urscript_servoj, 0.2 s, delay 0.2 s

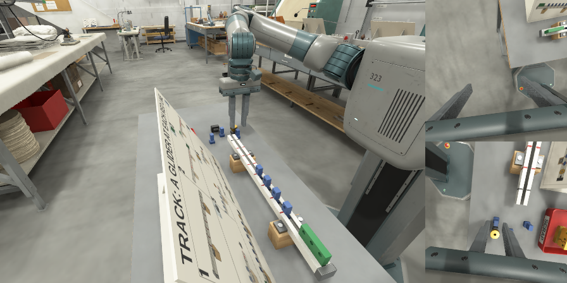R joints 117 50 -109 130 -75 81 -17, 457 -233 63, 0 0 -100, 100 5 0, 32. L joints 19 124 -2 118 128 -90 22, 348 492 240, 0 0 -100, 0 -100 0, 128. Torso joints 565. Base. Camera 686 381 416, -18 -82 -55, -97 23 -3
servoj([2.0507, 0.8769, -1.9096, 2.2659, -1.3174, 1.4078, -0.3021]) # right
rq_move(191) # right
servoj([0.3269, 2.1720, -0.0382, 2.0670, 2.2272, -1.5710, 0.3833]) # left
rq_move(0) # left
set_torso([0.565])
set_base([0.000, 0.000, 0.0000])

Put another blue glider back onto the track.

servoj([2.0369, 0.8721, -1.9162, 2.2701, -1.3347, 1.4001, -0.2931]) # right
set_base([0.000, 0.000, -0.0002])
